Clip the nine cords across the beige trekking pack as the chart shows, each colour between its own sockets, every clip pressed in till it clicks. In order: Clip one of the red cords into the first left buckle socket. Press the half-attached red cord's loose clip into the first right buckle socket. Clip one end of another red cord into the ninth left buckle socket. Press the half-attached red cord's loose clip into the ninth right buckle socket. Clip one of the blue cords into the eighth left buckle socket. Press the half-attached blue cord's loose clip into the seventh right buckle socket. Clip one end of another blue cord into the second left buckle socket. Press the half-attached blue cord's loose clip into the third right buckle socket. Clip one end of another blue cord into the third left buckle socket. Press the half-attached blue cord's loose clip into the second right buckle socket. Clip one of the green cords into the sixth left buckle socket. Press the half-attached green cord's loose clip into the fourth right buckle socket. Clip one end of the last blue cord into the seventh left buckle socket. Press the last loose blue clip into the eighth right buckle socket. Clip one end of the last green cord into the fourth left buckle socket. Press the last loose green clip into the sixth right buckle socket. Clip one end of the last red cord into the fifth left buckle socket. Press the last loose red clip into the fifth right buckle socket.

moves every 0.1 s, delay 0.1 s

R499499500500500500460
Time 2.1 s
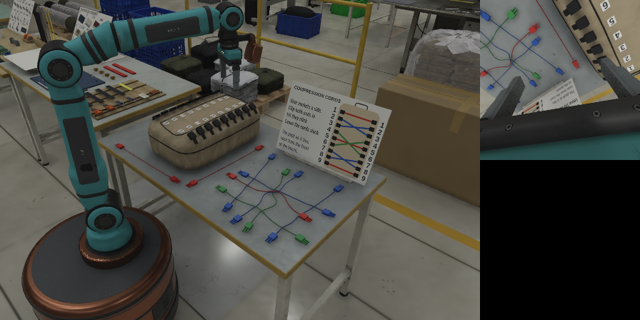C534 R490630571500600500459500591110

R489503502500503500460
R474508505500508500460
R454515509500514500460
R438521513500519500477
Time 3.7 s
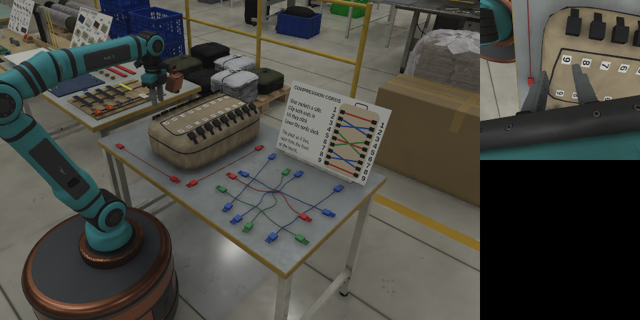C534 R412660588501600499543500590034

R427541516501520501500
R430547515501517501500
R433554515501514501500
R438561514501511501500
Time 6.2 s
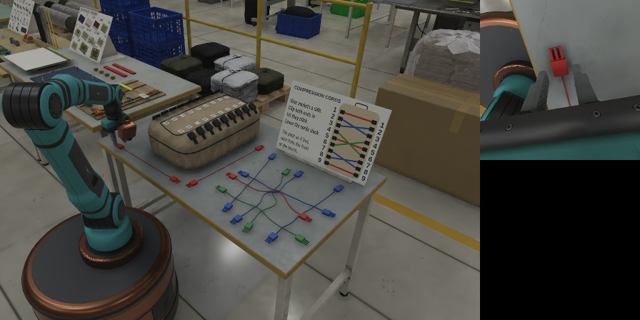C534 R368715598500600500566500575034

hold
R500501500
hold
hold
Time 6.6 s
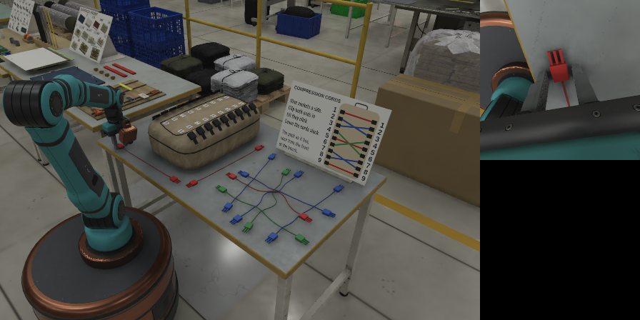C534 R368717598500600500566500575034

R499499500500500500465
hold
hold
hold
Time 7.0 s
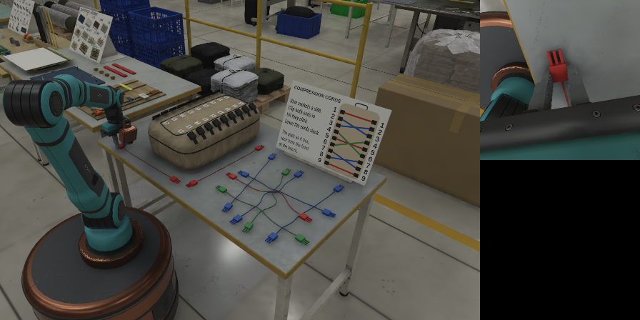C534 R368717598500600500566500575022

R502492498
R506479495
R507473493
R505478494
hold
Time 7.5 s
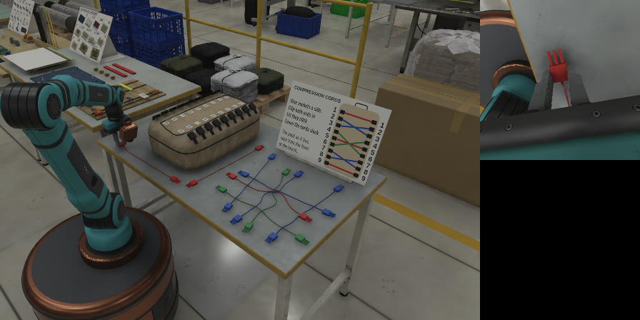C534 R369712597500600500566500575022

hold
hold
hold
R510483490
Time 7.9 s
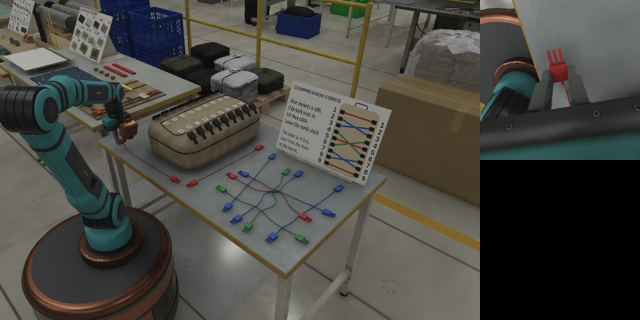C534 R370710596500600500566500575022

R522467480
R534453469
R541448462
R544449460
